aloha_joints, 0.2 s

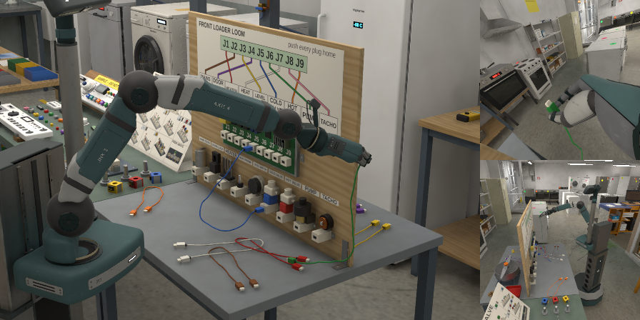R joints -36 25 86 9 72, 627 457 384, 15 82 -56, 97 -24 -9, 5, tips 17 32 125, 18 60 126, 6 45 63. Torso joints 668. Base. Camera 1172 -1227 995, -44 83 -33, 88 47 -1
[-0.628, 0.442, 1.500, 0.152, 1.257, 0.05, 0.017, 0.032, 0.125, 0.018, 0.060, 0.126, 0.006, 0.045, 0.063, 0.668, 0.000, 0.000, 0.000]

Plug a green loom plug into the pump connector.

[-0.662, 0.373, 1.514, 0.206, 1.256, 0.00, 0.020, 0.052, 0.119, 0.019, 0.041, 0.119, 0.006, 0.045, 0.063, 0.668, 0.000, 0.000, 0.000]
